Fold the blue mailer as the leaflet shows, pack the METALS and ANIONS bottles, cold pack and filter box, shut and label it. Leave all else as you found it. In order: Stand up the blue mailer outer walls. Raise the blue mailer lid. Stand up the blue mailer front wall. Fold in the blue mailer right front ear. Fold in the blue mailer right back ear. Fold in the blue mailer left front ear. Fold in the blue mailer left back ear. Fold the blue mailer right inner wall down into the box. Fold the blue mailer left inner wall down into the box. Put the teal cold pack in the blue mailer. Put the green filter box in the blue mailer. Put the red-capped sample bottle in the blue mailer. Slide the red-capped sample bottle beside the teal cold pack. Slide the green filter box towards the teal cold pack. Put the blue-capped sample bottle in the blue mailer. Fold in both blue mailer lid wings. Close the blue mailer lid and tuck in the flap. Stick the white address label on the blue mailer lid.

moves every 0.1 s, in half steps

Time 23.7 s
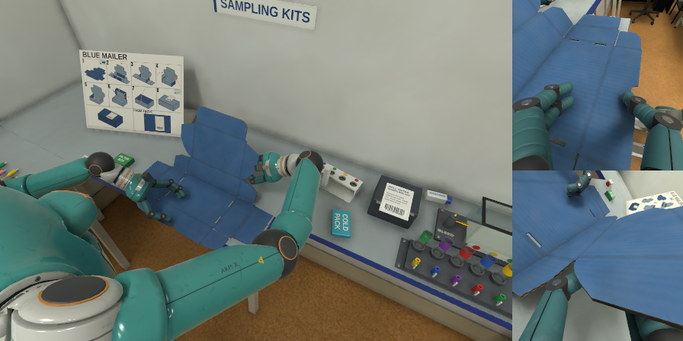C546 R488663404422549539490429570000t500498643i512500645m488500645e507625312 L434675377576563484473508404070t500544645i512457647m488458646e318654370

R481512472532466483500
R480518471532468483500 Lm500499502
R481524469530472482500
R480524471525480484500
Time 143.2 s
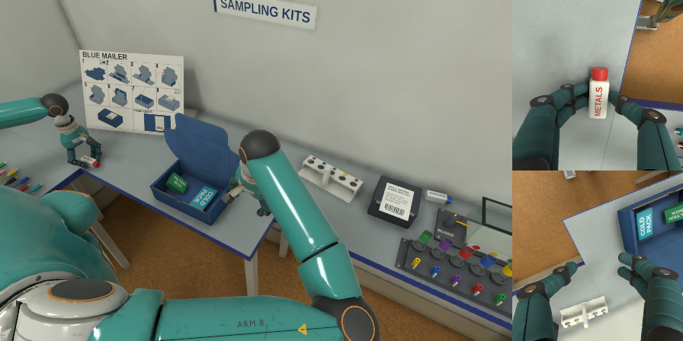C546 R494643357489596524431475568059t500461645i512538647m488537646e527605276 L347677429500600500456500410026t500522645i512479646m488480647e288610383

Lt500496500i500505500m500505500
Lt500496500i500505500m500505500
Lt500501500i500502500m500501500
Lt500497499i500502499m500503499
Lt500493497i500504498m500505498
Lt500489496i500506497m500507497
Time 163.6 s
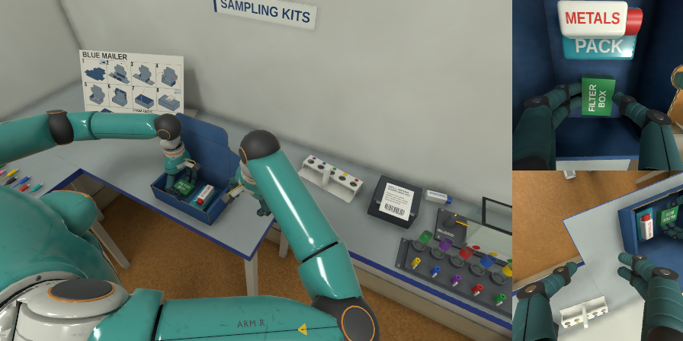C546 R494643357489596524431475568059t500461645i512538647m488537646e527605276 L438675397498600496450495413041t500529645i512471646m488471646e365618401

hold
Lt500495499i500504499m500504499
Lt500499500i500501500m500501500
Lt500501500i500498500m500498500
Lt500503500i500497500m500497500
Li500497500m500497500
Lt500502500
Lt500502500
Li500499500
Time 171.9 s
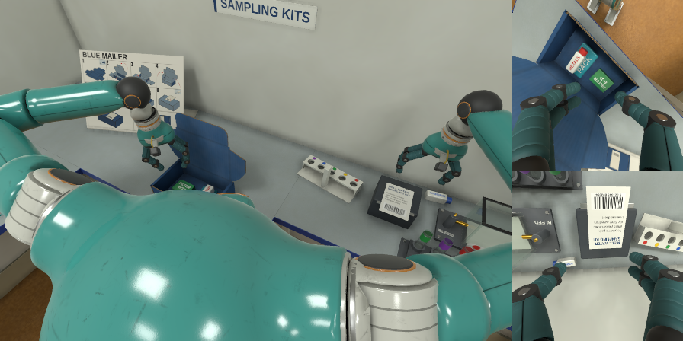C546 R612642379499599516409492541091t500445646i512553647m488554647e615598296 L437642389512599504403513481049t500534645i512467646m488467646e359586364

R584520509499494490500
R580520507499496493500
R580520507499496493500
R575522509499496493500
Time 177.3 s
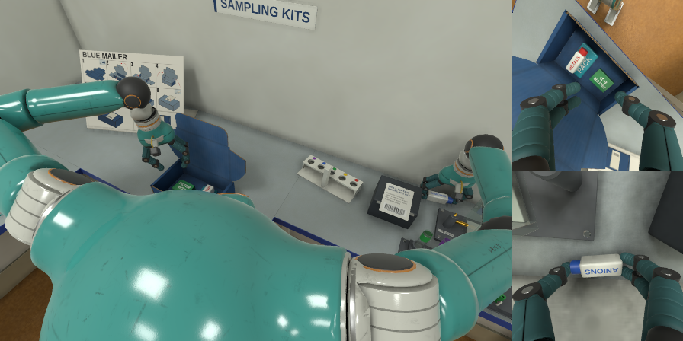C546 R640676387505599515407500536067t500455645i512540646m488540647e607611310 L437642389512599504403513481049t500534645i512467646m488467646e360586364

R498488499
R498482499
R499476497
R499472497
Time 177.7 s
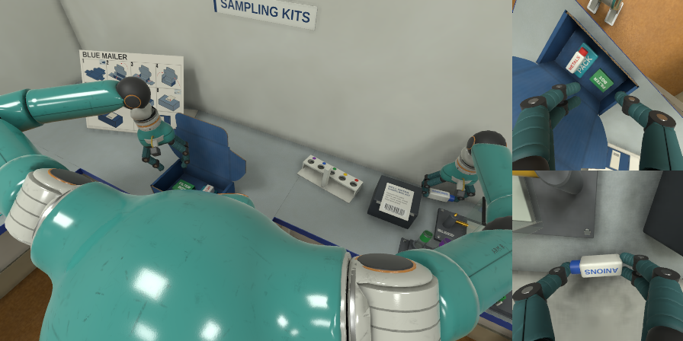C546 R640673386505599515407500536067t500455645i512539647m488540647e608610309 L437642389512599504403513481049t500534645i512467646m488467646e359586364

R497478496
R497486496
hold
hold
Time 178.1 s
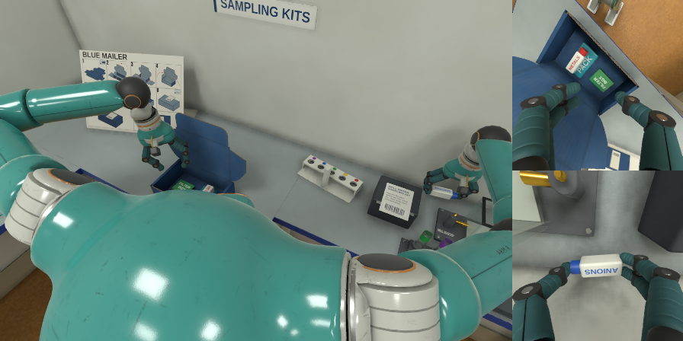C546 R640669386505599515407500536067t500455645i512539647m488540647e609608307 L437642389512599504403513481049t500534645i512467646m488467646e359586364

R500500500
hold
R500498500
R500488500
R498474499
R496454495
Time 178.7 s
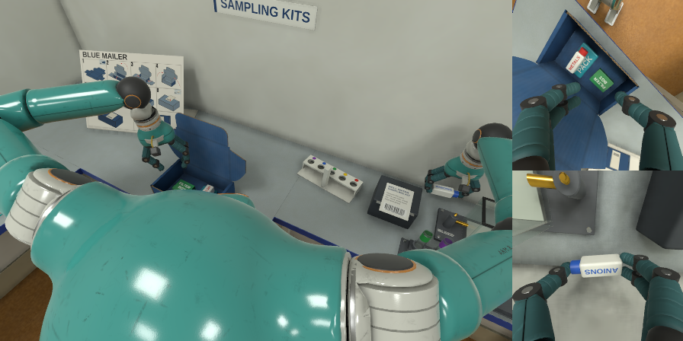C546 R640667386505599515407500536067t500455645i512539647m488540647e610607307 L437642389512599504403512481049t500534645i512467646m488467646e360586364

R495438493
R490432492e512464486
R480436491
R459442487
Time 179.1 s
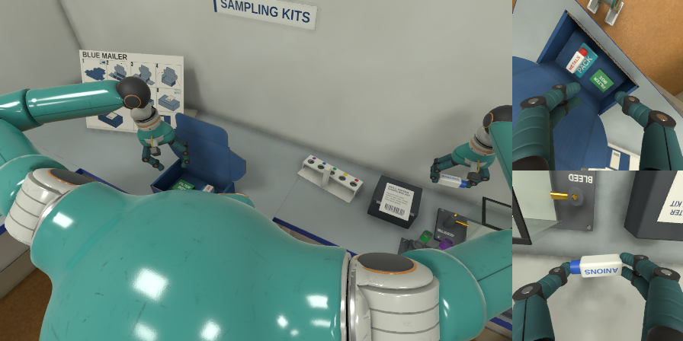C546 R637652384506599515407500536067t500455645i512539647m488540647e612600304 L437642389512599504403513481049t500534645i512467646m488467646e359586364

R441450483
R427460487
R419472494498498499500
R410488506
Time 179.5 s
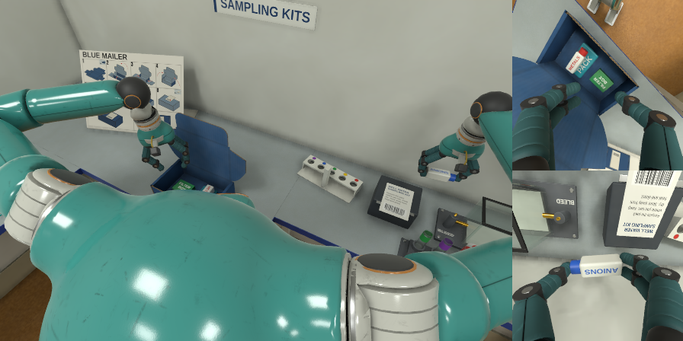C546 R621644381506599515406501535067t500455645i512539647m488540647e614598299 L437642389512599504403512481049t500534645i512467646m488467646e360586364

R405500514499496502500
R404508518
R403510520499496502500
R401510519500496500500
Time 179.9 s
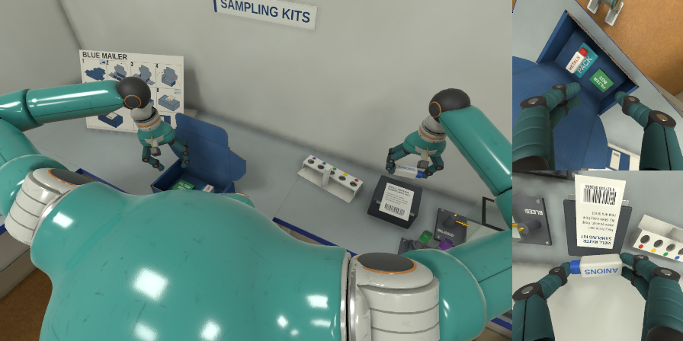C546 R600645385505599514406500533067t500455645i512539647m488540647e612601305 L437642389512599504403512481049t500534645i512467646m488467646e360586364

R401508519502496501500
R404508518501496503500
R411510517499496502500
R428506515
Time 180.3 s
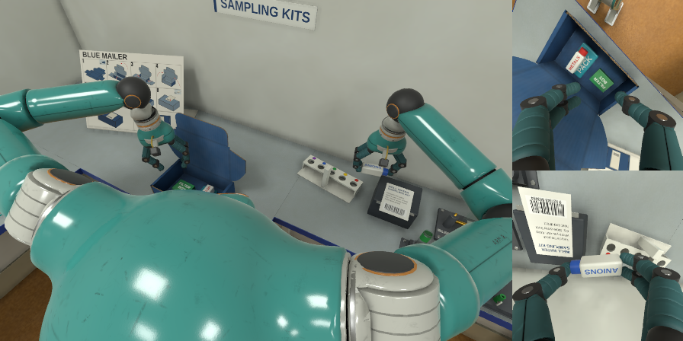C546 R579646389505599515405500530067t500455645i512539647m488540647e607605314 L437642389512599504403512481049t500534645i512467646m488467646e360586364

R454506509500498500500
R477502504
hold
R500500500
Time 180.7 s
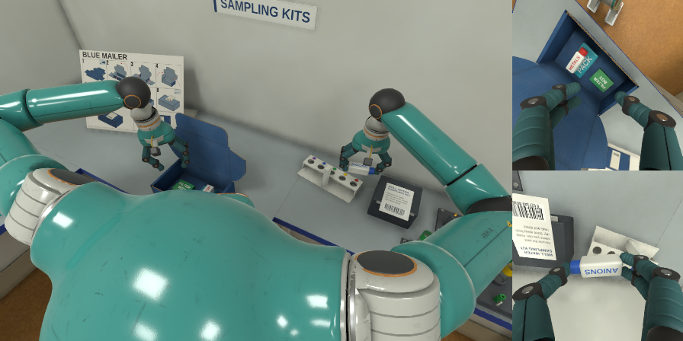C546 R572647390505599515404500529067t500455645i512539647m488540647e605607318 L437642389512599504403513481049t500534645i512467646m488467646e360586364

hold
hold
B499502499
B497506498
B495509497
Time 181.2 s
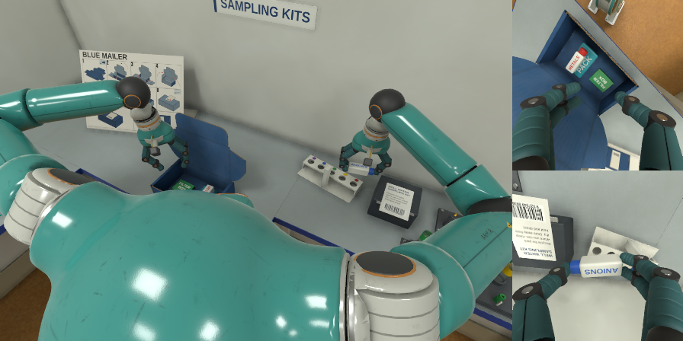C546 R572647390504599515404500529067t500455645i512539647m488540647e603607317 L437642389512599504402512482049t500534645i512467646m488467646e359586364

B493513496
B492517495
B490520493
B488523492
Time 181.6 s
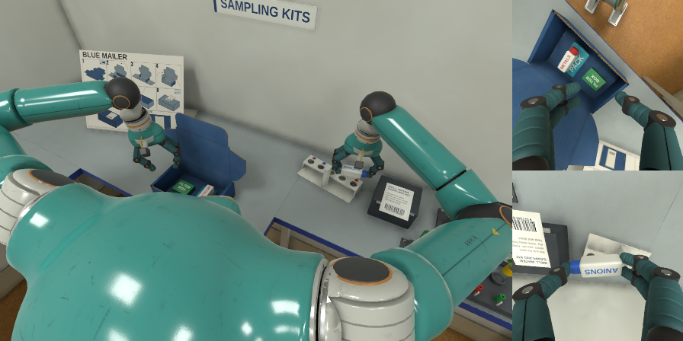C546 R566647387505599515405500531067t500455645i512539647m488540647e596607314 L430642389512599503402512483049t500534645i512467646m488467646e352586365

B487526491
B485529490
B484531489
B483533489
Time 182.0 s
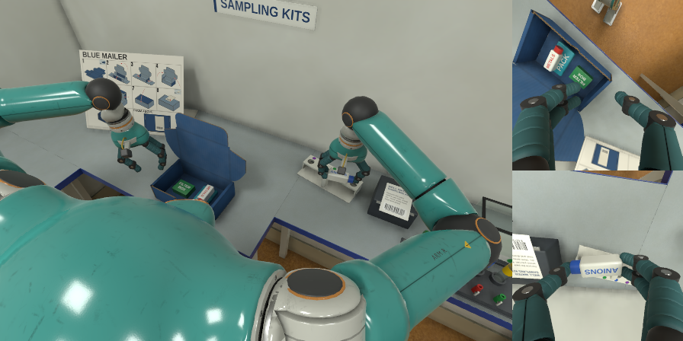C546 R555647382505599515406500534067t500455645i512539647m488540647e583607308 L420642388512599503402512486049t500534645i512467646m488467646e341586366

B482535488
B482536488
B482537488
B481538487
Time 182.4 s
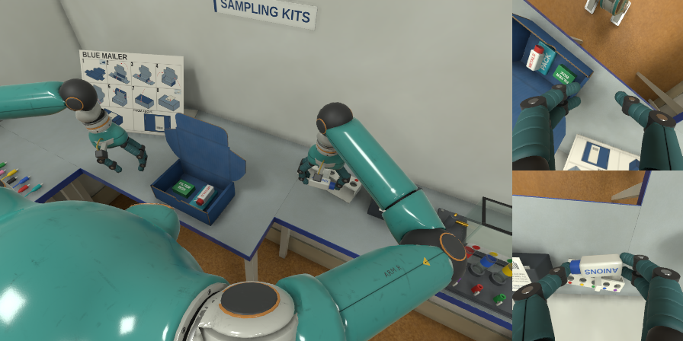C546 R540647376506599515407500537067t500455645i512539647m488540647e566607301 L406642387512599503401512490049t500534645i512467646m488467646e326586368

B481538487
B480538487
B481537487
B482536487
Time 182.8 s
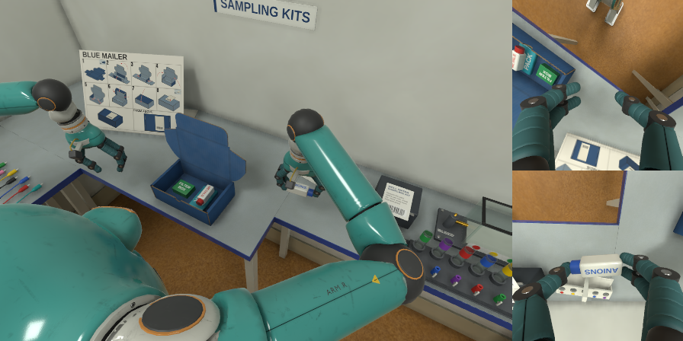C546 R525647370506599514409500541067t500455645i512539647m488540647e548607294 L391642387512599502401513494049t500534645i512467646m488467646e311586371

B482535488
B483534489
B484532489
B485529490
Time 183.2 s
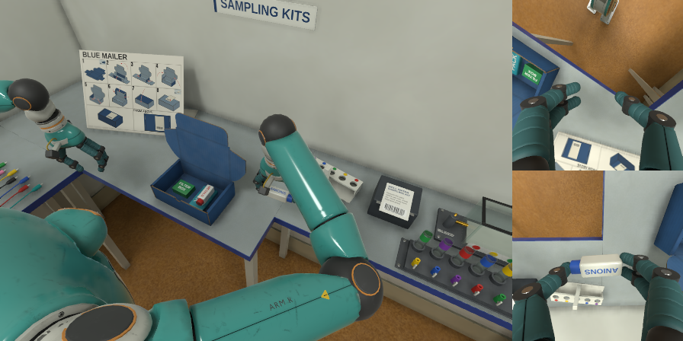C546 R511647366507599514410500544067t500455645i512539647m488540647e531607289 L378642387513599502401513498049t500534645i512467646m488467646e297586375

B486526491
B488524492
B490521493
B491518494
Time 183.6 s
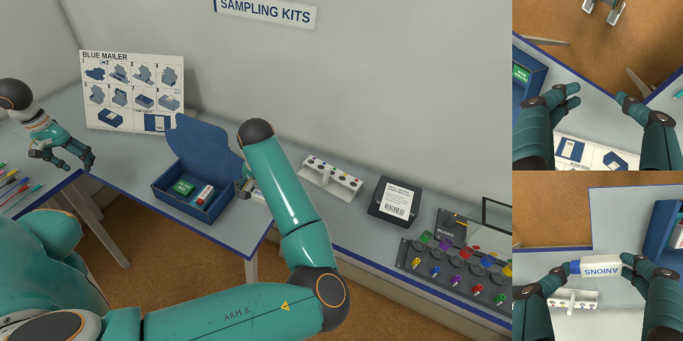C546 R501647363507599514412500547067t500455645i512539647m488540647e520607286 L369642388513599501401513500049t500534645i512467646m488467646e287586377

B493514495
B495510497
B497506498
hold
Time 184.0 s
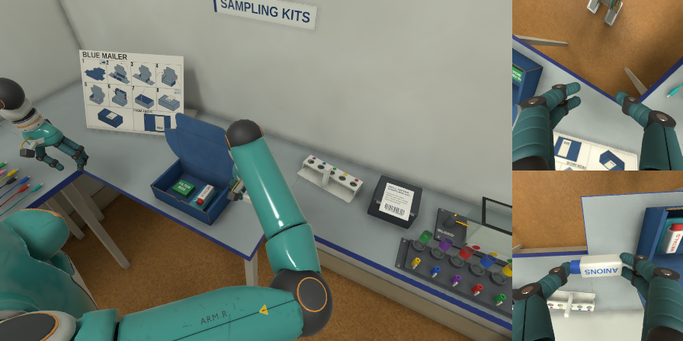C546 R497647362508599514412500548067t500455645i512539647m488540647e514607285 L364642388513599501401513501049t500534645i512467646m488467646e283586379

hold
hold
hold
hold
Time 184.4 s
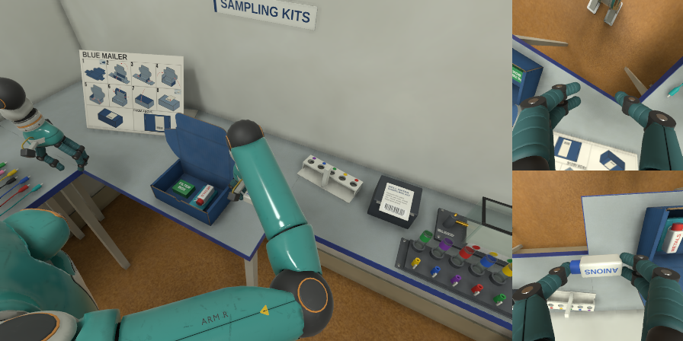C546 R497647362507599514412500548067t500455645i512539647m488540647e514607285 L365642388512599501401512501049t500534645i512467646m488467646e283586379

R484500505
R466502511
R443506521
R422506530
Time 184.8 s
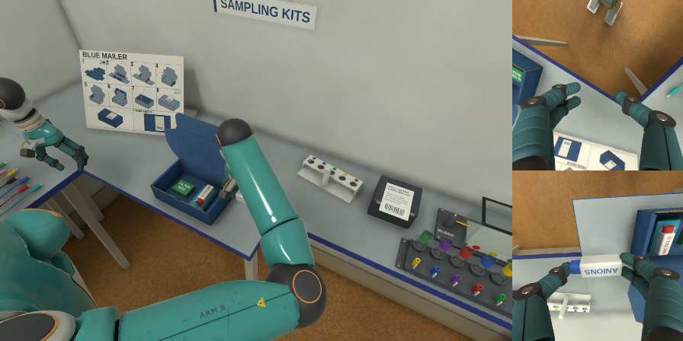C546 R490648365507599514412500548067t500455645i512539647m488540647e512608289 L365642388512599501401512501049t500534645i512467646m488467646e283586379

R412506536e471500562
R411508538e470488563
R415508542
R416508545
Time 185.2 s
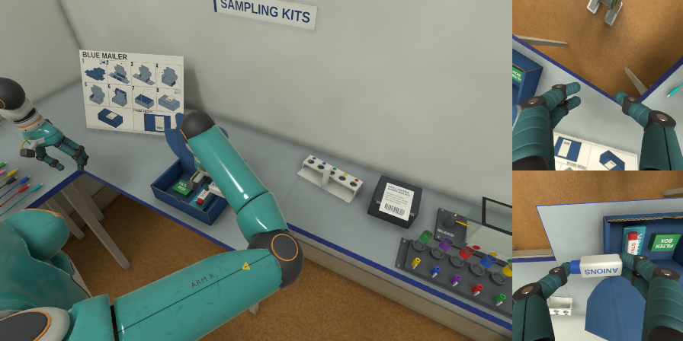C546 R471649373508599514412500548067t500455645i512539647m488540647e505608303 L365642388512599501401512501049t500534645i512467646m488467646e283586379

R415508547
R417508548
R417510548
R422512546
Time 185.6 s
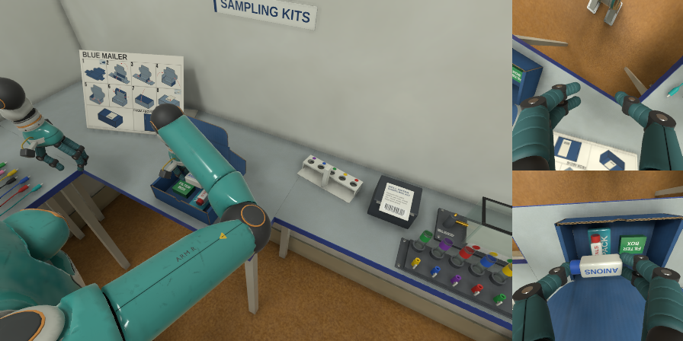C546 R455651383508599513412501548067t500455645i512539647m488540647e492609318 L365642388512599501401512501049t500534645i512467646m488467646e283586379

R433520543
R447524539
R464522528
R479516518
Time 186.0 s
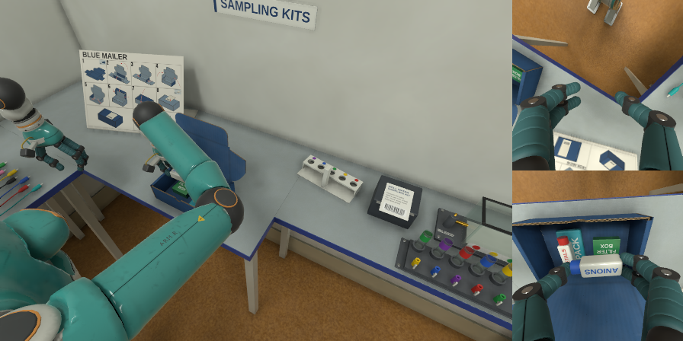C546 R440656392508599514412501548067t500455645i512539647m488540647e481610326 L365642388512599501401512501049t500534645i512467646m488467646e283586379

R491510509
hold
hold
hold
R502510501
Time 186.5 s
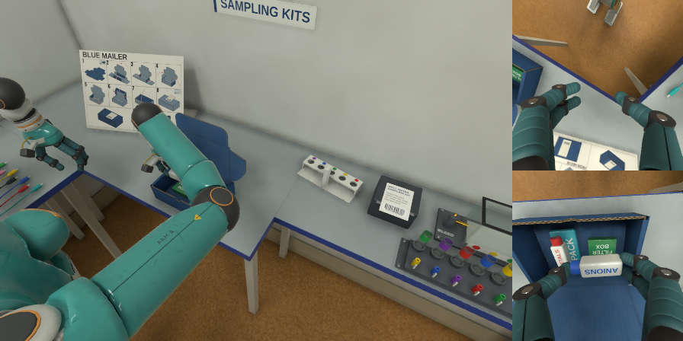C546 R439657393508599514412500548067t500455645i512539647m488540647e479610326 L365642388513599501401513501049t500534645i512467646m488467646e283586379

R504522502
R504536505
R504544505500502500500
R504542505
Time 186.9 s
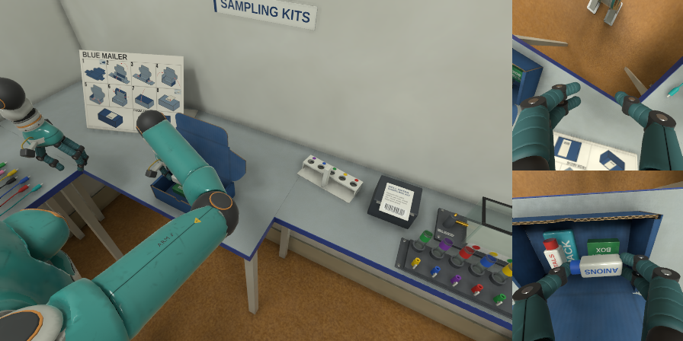C546 R440663394508599514412500548067t500455645i512539647m488540647e478614326 L365642388512599501401512501049t500534645i512467646m488467646e283586379

R505534503
R501524503
R500518500
R500512500
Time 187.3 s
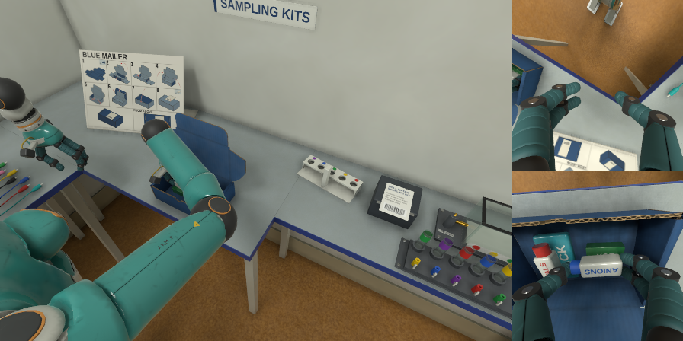C546 R440670395508599514413500548067t500455645i512539647m488540647e478616325 L365642388513599501401513501049t500534645i512467646m488467646e283586379

R500508500
hold
R500502500
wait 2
Rt500506500i500495500m500495500
Rt500501500i500500501m500500501
Rt500499500i500502500m500502500
Rt500497500i500503500m500503500
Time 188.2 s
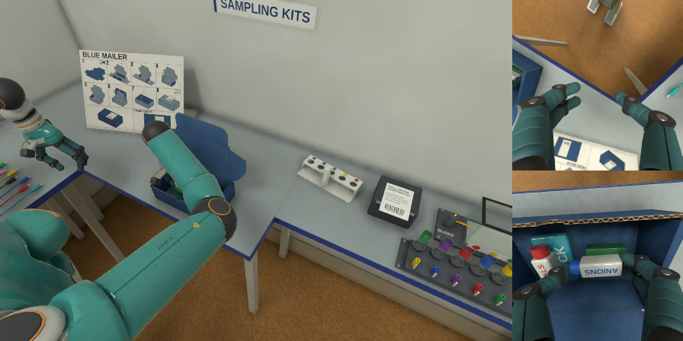C546 R440671395508599514413500548070t500454645i512541647m488541647e478617325 L365642388513599501401512501049t500534645i512467646m488467646e283586379

Rt500496500i500504500m500504500
Ri500503500m500503500
Rt500499500i500505500m500504500
Rt500501500
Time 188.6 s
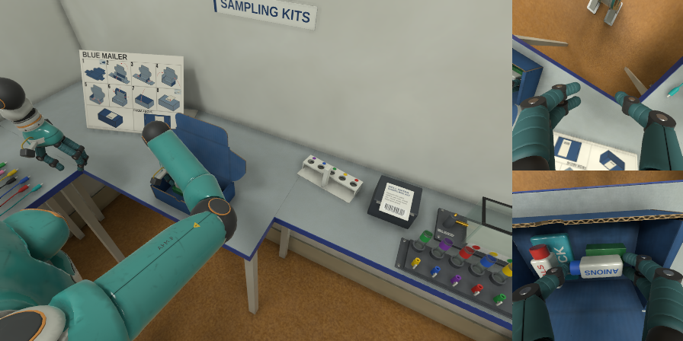C546 R440671395508599514413500548076t500451645i512544647m488544647e478617325 L365642388513599501401513501049t500534645i512467646m488467646e283586379

Ri500502500
R500498500
R500492500
R500482500
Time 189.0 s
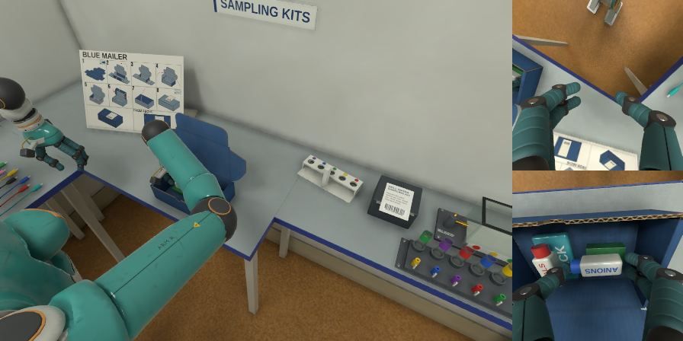C546 R440670395508599514413500548078t500451645i512547647m488547647e478616325 L365642388513599501401513501049t500534645i512467646m488467646e283586379

R499468497
R498450495
R508440486499502502500
R522440476501504503500
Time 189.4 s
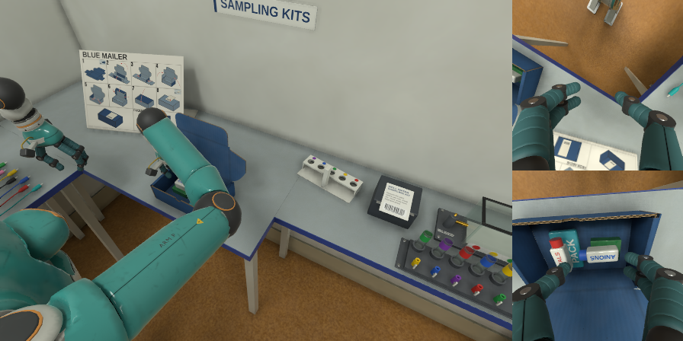C546 R442659393507599514413499549078t500452645i512547647m488547647e480612325 L365642388513599501401513501049t500534645i512467646m488467646e283586379

R541448463503508506500
R559460450504512509500
R570466443503514511500e576496437
R573468442503514511500
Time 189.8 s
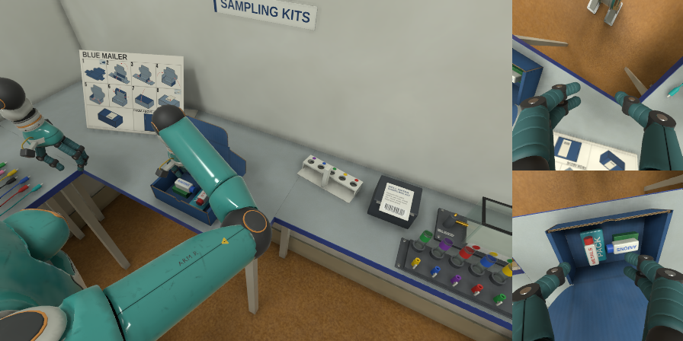C546 R455650381502599517418492557078t500452645i512547647m488547647e494611315 L365642388513599501401513501049t500534645i512467646m488467646e283586379

R577472442504516514500
R579480443505520516500
R581484444505522516500
R584486446505524516500
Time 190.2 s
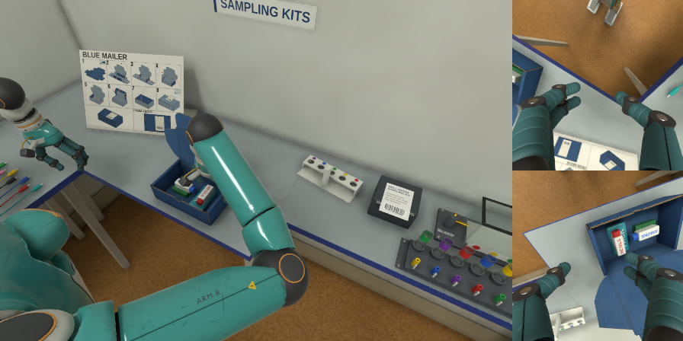C546 R470646370494598521428481567078t500452645i512547647m488547647e508612296 L365642388513599501401513501049t500534645i512467646m488467646e283586379

R584488446504526518500
R583490448504526518500
R571492454505522516500
R550494466503516511500
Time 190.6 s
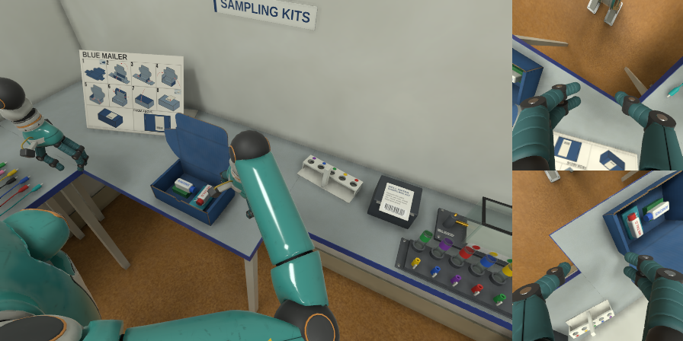C546 R487643359485595526445470578078t500452645i512547647m488547647e516611276 L365642388513599501401513501049t500534645i512467646m488467646e283586379

R528496481502508505500
R512498495
R503500499
hold
hold
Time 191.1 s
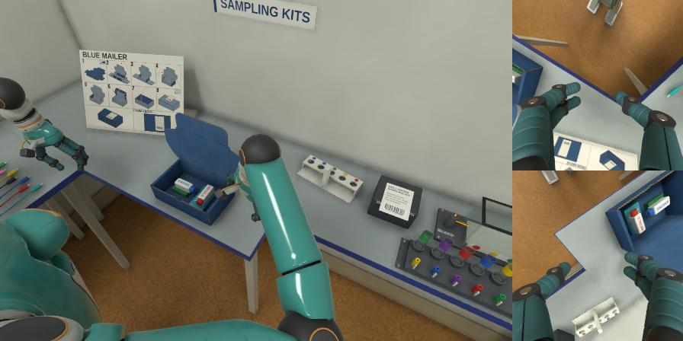C546 R491642357484595528448468579078t500452645i512547647m488547647e517611271 L365642388513599501401513501049t500534645i512467646m488467646e283586379

R499496506502488496500t500509500i500492500m500492500 L516496509503512499500t500492500i500508500m500508500
R499490515504472493500t500512500i500489500m500489500 L532490520505528498500t500489500i500512500m500512500
R499484527505454487500t500511500i500488500m500488500 L554484534508548498500t500489500i500511500m500511500
R498478538508438481500t500511500i500488500m500488500 L573478547514564496500t500494499i500504499m500504499
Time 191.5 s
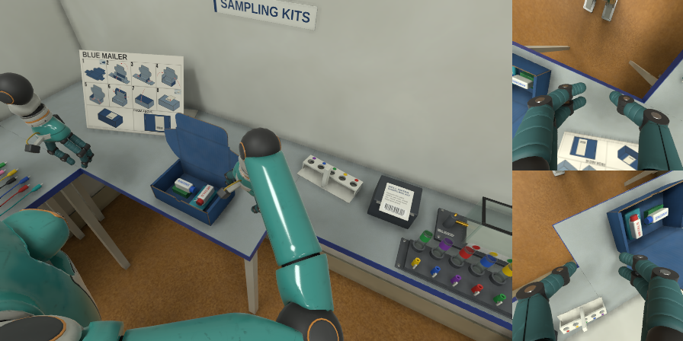C546 R491640360484595527432470566058t500462645i512537647m488537647e516609275 L371640393514599502403513522030t500524645i512477646m488477646e289590384

R498474540511430481500t500512500i500488500m500488500 L583474552515570494500t500498500i500502500m500502500
R498474540511428481500t500512500i500487500m500487500 L584474551515572494500t500495499i500504499m500504499
R497474539509428480500t500502500i500498500m500498500 L584474551516574495500t500487496i500510497m500510497
R497474539509428480500t500507498i500493498m500493498 L583474552516574495500t500498500i500501500m500501500
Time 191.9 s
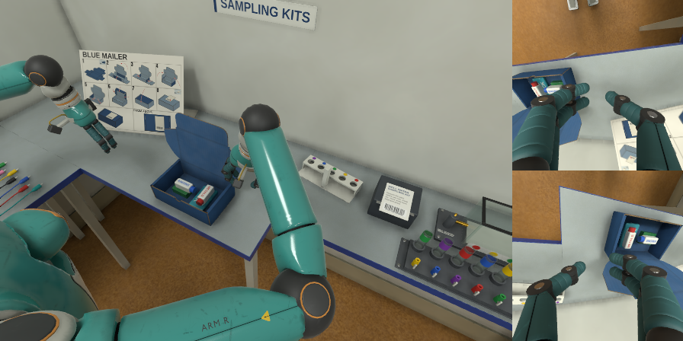C546 R490635369483595525404478519034t500474646i512525647m488525647e514605286 L390634404520598503430512571018t500517644i512482645m488482645e307595392

R497472539511428481500t500504500i500496500m500495500 L585476553516574495500t500504502
R497474539511428481500t500506499i500494499m500494499 L583476552516572495500i500496502m500496502
R497476539511426481500t500514496i500489497m500489497 L581476551515574494500
R495480543507426483500t500502500i500498500m500498500 L581480549512574495500
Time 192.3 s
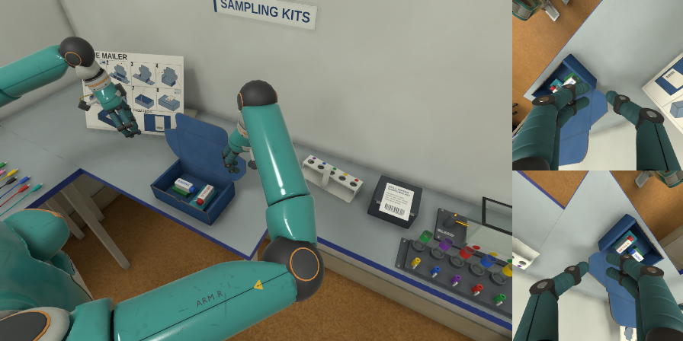C546 R490630376484596523405491470023t500479645i512520646m488520646e511600295 L407629414524597501472506596023t500520645i512481646m488481646e325594397

R492492548501428489500t500507498i500494499m500494499 L577492538507572499500
R486506554497428494500t500494503i500505502m500505502 L571504528502570505500
R484518550493434496500t500495502i500504501 L561518518498562508500
R483526543490442497500 L551526512498552508500
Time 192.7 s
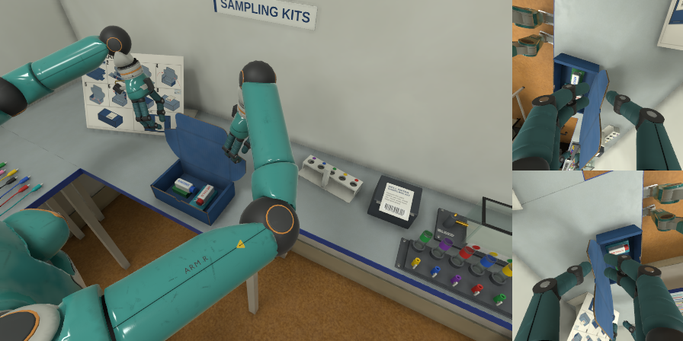C546 R487629387480597513434496425017t500483644i512517646m488517646e502595311 L423628422521597490526504597024t500521646i512480646m488480646e348592397

R488536526494464499500 L529536505499532506500
R494542511498484499500 L512544500499516502500
R499538502 L501540498
R498526499500498500500 L498526499
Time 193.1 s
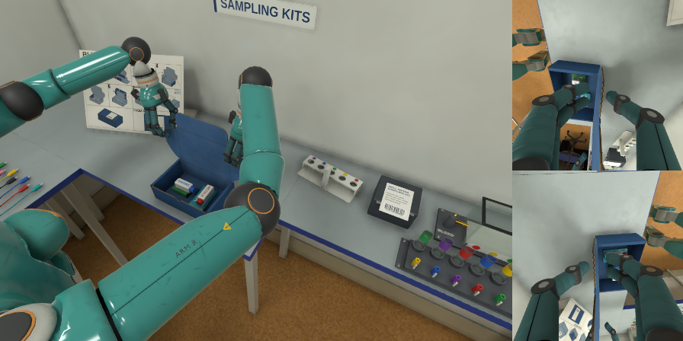C546 R485638392478598504453493412023t500479645i512520646m488520647e497596316 L429637422515597484546507589024t500521646i512480646m488480646e356594396

R500514500
L500504500
hold
hold
Rt500504500i500496500m500495500 Lt500495500i500504500m500504500
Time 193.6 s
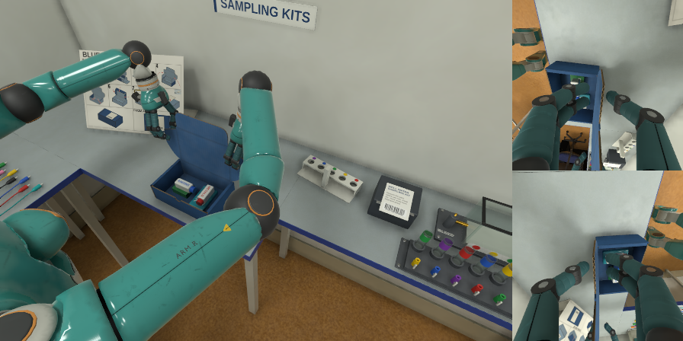C546 R485640392478598503454493412023t500479645i512520646m488520647e497597316 L429638422516597484545507589024t500521646i512480646m488480646e355595396

Rt500505500 Li500505500m500505500
Rt500505500i500495500m500494500 Lt500494500i500505500m500505500
Rt500505500i500495500m500494500 Lt500495500i500505500m500505500
Rt500505500i500495500m500494500 Lt500495500i500505500m500505500
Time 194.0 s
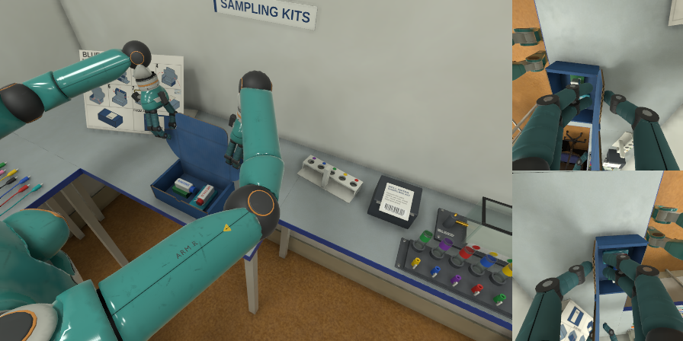C546 R485640392478598503454493412012t500485645i512515646m488514647e497597316 L429639422516597484545507589012t500515646i512486647m488486647e355595396

Rt500505500i500495500m500494500 Lt500494500i500505500m500505500
Rt500505500i500495500m500494500 Lt500494500i500505500m500505500
Rt500505500i500495500m500494500 Lt500494500i500505500m500505500
R499500497500502500500t500505500i500495500 L498500499502498501500t500499500i500505500m500505500
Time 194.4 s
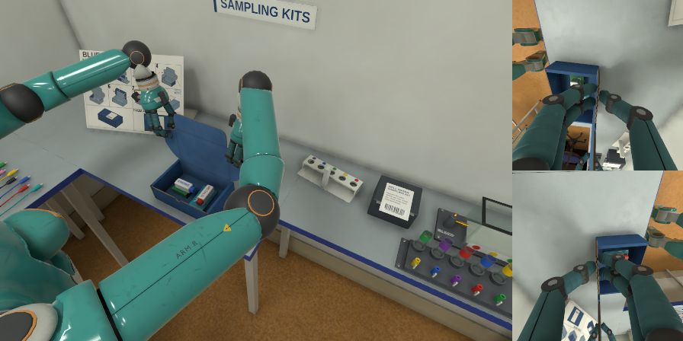C546 R485639392478598503454493412001t500490646i512509647m488508647e497597316 L429638422516597484545507589001t500509646i512491647m488491647e355595396

R497500494504510497500t500500499i500495500m500499499 L496500495503492499500t500495498i500503499m500503499
R494500490506518497500t500509495i500494497m500491496 L494500490506486497500t500486492i500509495m500510495
R488500484509530496500t500518490i500488493m500485492 L490500481510474494500t500477487i500514492m500516492
R484500480511542492500t500525486i500485491m500480490 L488500475513462493500t500476485i500516491m500518490
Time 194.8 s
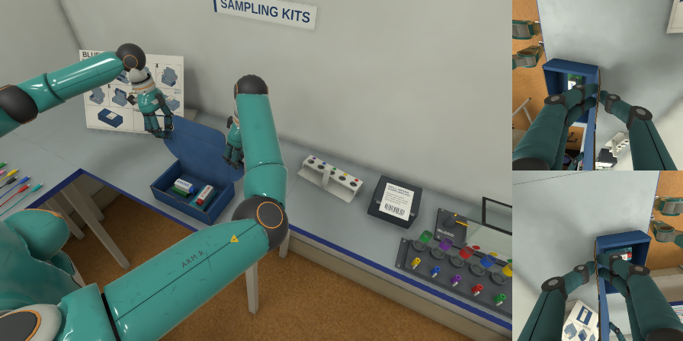C546 R484640390481598509445497417000t500491645i512506646m488507647e501600311 L428639421518598490538503592000t500508645i512493646m488492647e349597397

R484500480508550493500 L492500477509454496500t500477486i500516492e457506504
R484500484505552498500i500486493 L497500480504450497500e474500502
R485502490504554502500t500523487m500480490 L501500482499448497500t500477487
R486502492501554503500 L502500483497448496500
